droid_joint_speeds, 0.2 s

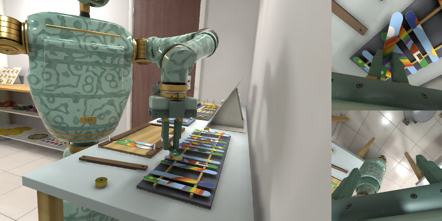R joints 124 52 -93 81 -130 138 158, 529 -355 324, 0 0 -100, 0 -100 0, 110. L joints 107 28 -112 90 120 -84 70, 536 145 74, 1 0 -100, 24 97 0, 17. Torso joints 273. Base. Camera 946 -106 240, -86 48 -16, 48 87 5

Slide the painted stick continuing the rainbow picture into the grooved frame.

[0.01, 0.00, 0.00, 0.00, 0.00, 0.00, 0.00, 0.00, -0.09, 0.19, 0.21, 0.63, -0.21, -0.19, -1.31, 0.89, -0.002, 0.000, 0.000, 0.00]
